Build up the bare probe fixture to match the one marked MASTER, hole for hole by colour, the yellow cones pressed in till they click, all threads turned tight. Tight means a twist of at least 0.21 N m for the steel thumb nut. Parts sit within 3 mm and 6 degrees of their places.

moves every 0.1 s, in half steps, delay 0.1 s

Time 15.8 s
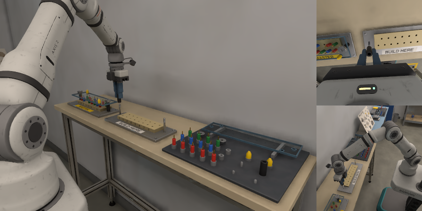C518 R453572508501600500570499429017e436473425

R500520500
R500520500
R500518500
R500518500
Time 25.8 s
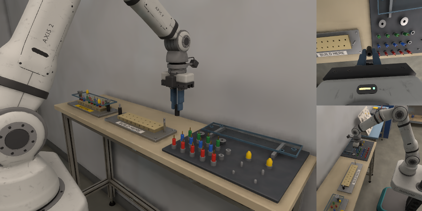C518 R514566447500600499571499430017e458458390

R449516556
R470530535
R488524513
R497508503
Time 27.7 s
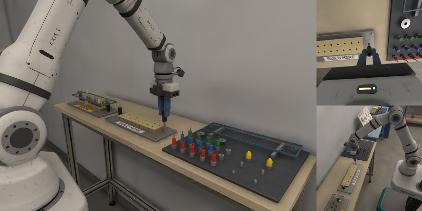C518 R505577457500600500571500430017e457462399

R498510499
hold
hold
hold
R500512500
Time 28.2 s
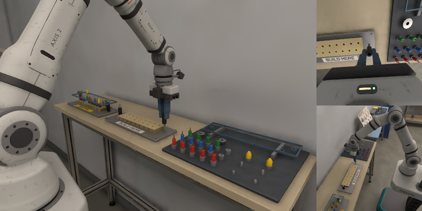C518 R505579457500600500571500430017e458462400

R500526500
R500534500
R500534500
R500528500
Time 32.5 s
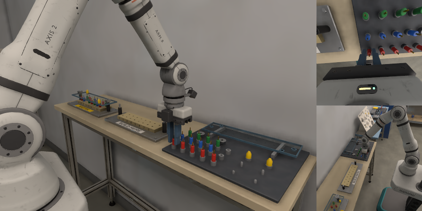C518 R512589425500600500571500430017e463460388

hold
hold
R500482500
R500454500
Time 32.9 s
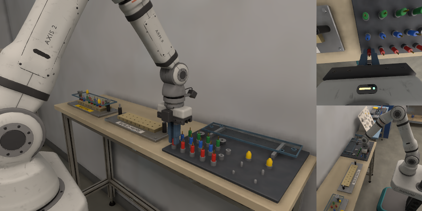C518 R512589425500600500571500430011e463460388

R493430508
R480418523
R464434548
R447468571
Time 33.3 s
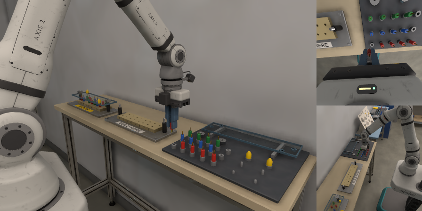C518 R509574429500600500571500430011e455455384

R438492588
R434500593
R432500592
R433500590
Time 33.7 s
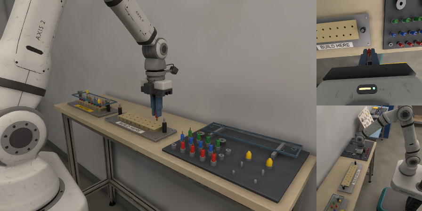C518 R496572447501600499571499430011e450455389

R433500590
R433500590
R434500591
R434500591
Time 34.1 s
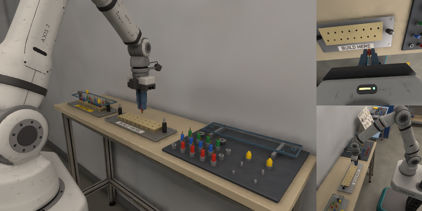C518 R483572464501600499571499430011e446458399

R434502591
R433500590
R433504590504500501500
R435512589
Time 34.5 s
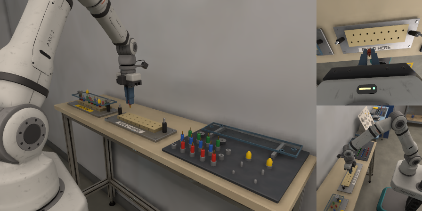C518 R469572484500600499571499430011e442463410

R449528570
R471548539
R491548514
R499530504
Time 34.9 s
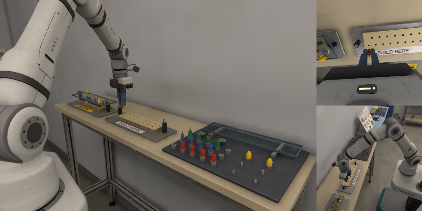C518 R458579499500600500571500430011e439470421

R500512500
hold
R501500498
hold
hold
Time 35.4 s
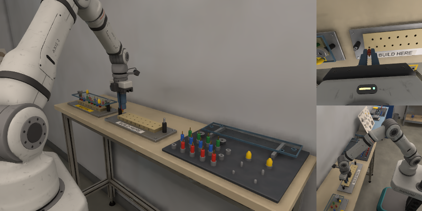C518 R458582499500600501571500430011e439472423

R498510499
R498520499
R498524499
R500522500
R500520500
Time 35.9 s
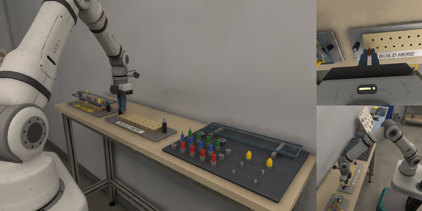C518 R458585499500600500571500430011e439473424

R500520500
R500512500
hold
hold
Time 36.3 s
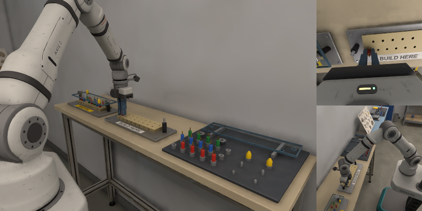C518 R458589499500600501571500430011e440474426

R500502500500500500510
R500502500500500500507
hold
hold
R501484498
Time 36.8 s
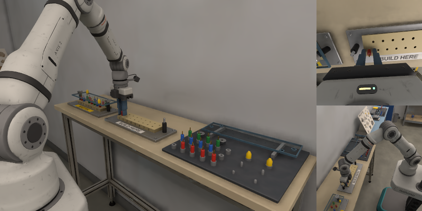C518 R458589499500600500571500430019e440474426

R500458500
R509438492
R526432477
R548448460
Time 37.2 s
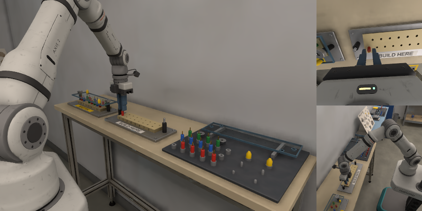C518 R458582498500600501571500430018e439471422

R569474446
R578494436498500501500
R582500431
R581500433
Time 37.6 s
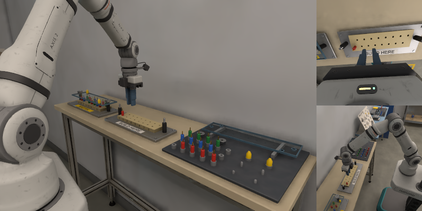C518 R472575487499600500571501430018e444466413

R581500433
R581500433
R581500433
R581500433
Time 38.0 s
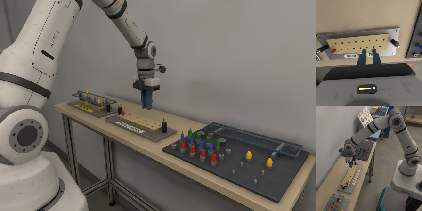C518 R487575475499600500571501430018e451463406

R581500433
R583498434
R581498433499500498500
R581498435
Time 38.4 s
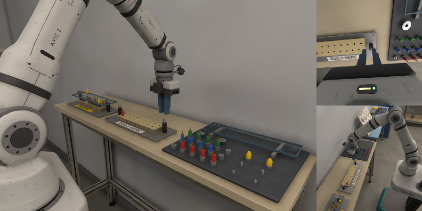C518 R507575458499600500571501430018e458462400

R581500435
R572508443
R551522455
R529526475
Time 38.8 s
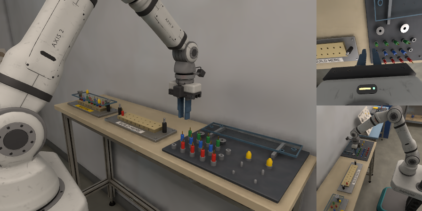C518 R524575444499600500571500430018e466463394

R511518491
R502508499
hold
hold
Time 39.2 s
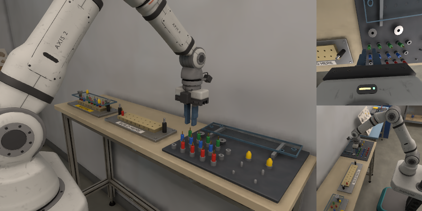C518 R528579441500600500571500430018e469465394

hold
R498520499
R497538497
R496546499
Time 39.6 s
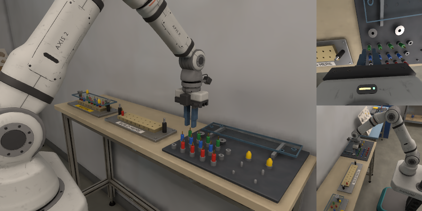C518 R528582441500600500571500430018e470466395

R498540499
R500524500
hold
hold
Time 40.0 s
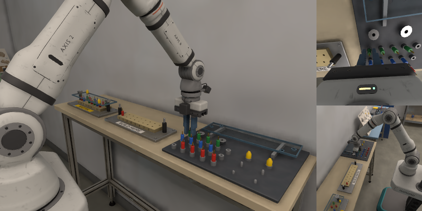C518 R528589441500600500571500430018e473468397

R498500499
R498500499500500500482
hold
hold
hold
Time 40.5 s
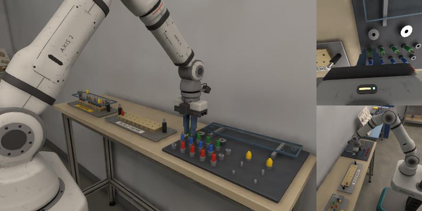C518 R528589441500600500571500430017e473468397

hold
hold
R500496500
R500472500
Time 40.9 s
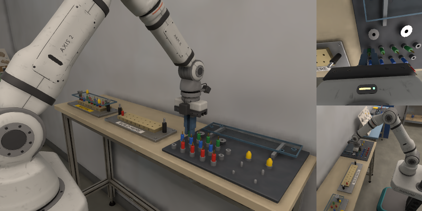C518 R527589441500600500571500430011e473468397

R499444502
R488422511
R471420527
R449448549
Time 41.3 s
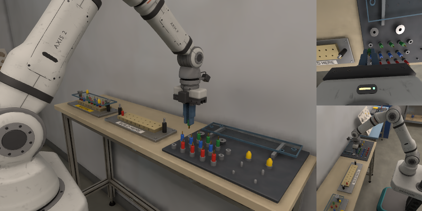C518 R526577443500600500571500430011e468464395

R432480565
R425498573
R423500575
R421500574
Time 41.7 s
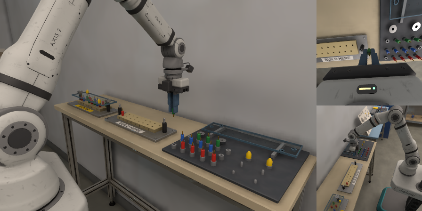C518 R511572457500600499571499430011e460462398

R423500575
R423500575
R423500575
R423500575
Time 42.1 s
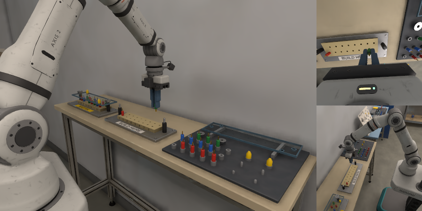C518 R494572473500600499571499430011e453463405

R423500575
R423500575
R423502573
R423508573
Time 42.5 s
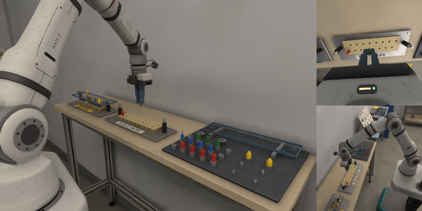C518 R478572489500600499571499430011e447466413

R429520566
R455538543
R481550519
R496540505
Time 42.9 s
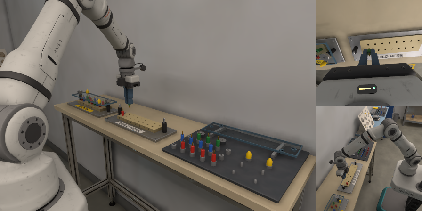C518 R465578501500600499571499430011e442472423

R500520500
hold
R501500498
hold
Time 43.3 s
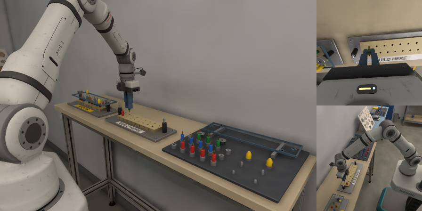C518 R465582501500600499571500430011e443474425

hold
R500508500
R498516501
R498522501
R500522500
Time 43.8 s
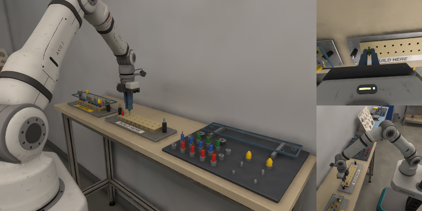C518 R465584501500600499571500430011e443475426

R501520498
R500520500
R500512500
hold
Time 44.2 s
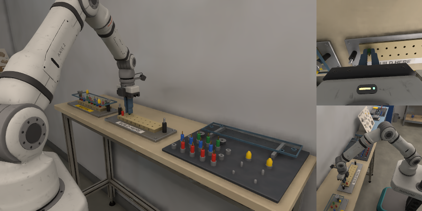C518 R465589501500600499571500430011e443477427

hold
R500504500499500502510
R500504500500500500507
R500504500500500500500
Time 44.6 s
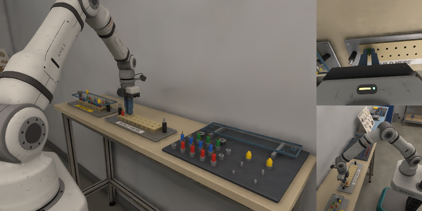C518 R465589501499600500571500430011e444477428

hold
hold
hold
R498484499
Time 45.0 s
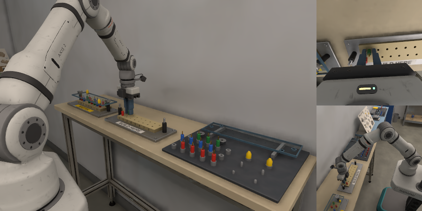C518 R465589501500600500571500430018e444477428

R500460500
R507440490
R520430475
R537446455
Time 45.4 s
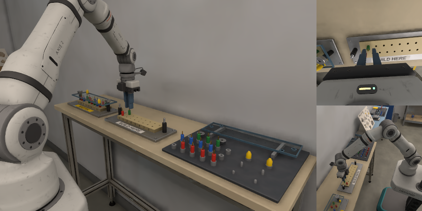C518 R466580500500600500571500430018e443474424

R552474434
R561494423
R565500419
R564500421
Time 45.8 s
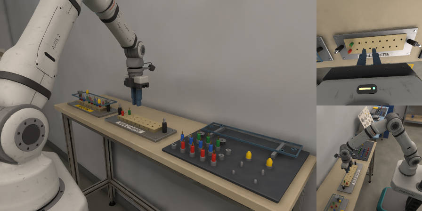C518 R478575486499600500571500430018e446467414

R564500421
R564500421
R565500419
R565500419
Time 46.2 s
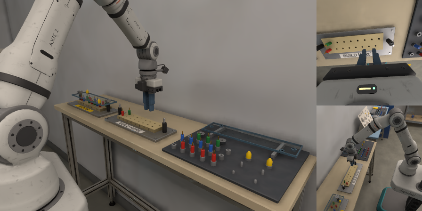C518 R491575468499600500571501430018e451462405

R565500419
R564500421
R564500421
R564500421
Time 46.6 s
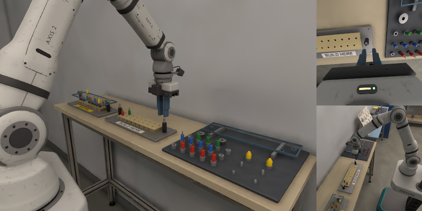C518 R506575451499600500571501430018e456460396

R564500421
R555508431
R541522450
R523526472
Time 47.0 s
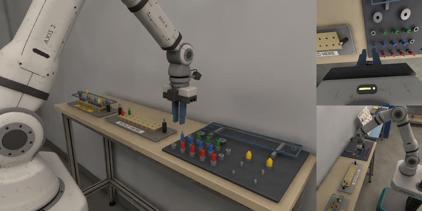C518 R518576435499600500571501430018e461459390

R509518490
R501508498
hold
hold
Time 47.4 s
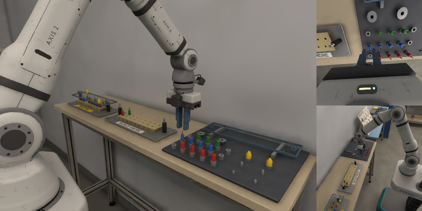C518 R520580433499600500571500430018e464460390

R500500500
hold
R500510500
R500528500
R500540500
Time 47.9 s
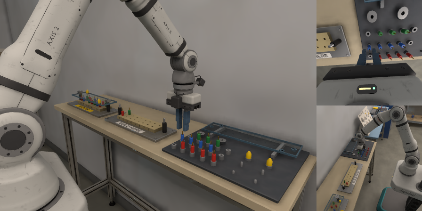C518 R520582433500600500571500430018e464461390

R498542499
R498532499
hold
R500502500
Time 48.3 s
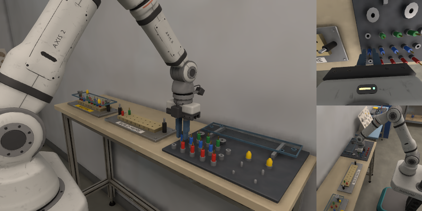C518 R520589433499600500571500430018e468464393

hold
hold
R500500500500500500482
hold
hold
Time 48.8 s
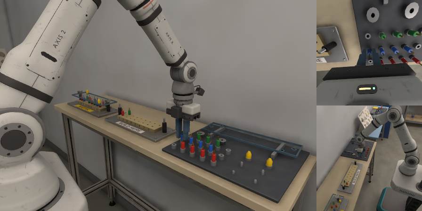C518 R520589433499600500571500430016e468464393

hold
hold
hold
R500484500
R501460498
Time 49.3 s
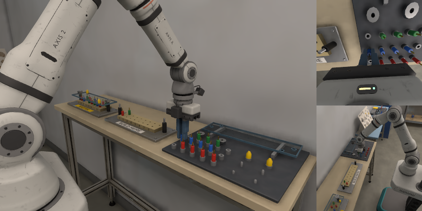C518 R520589433499600500571500430011e468464393

R494434505
R483418516
R464432535
R445464556
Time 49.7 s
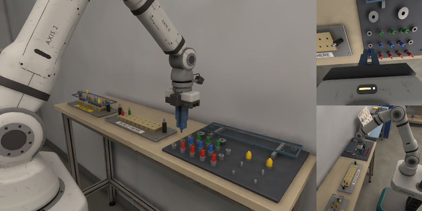C518 R519577434500600500571500430011e462459389

R434490572
R428498576
R426500576502500501500
R428500576
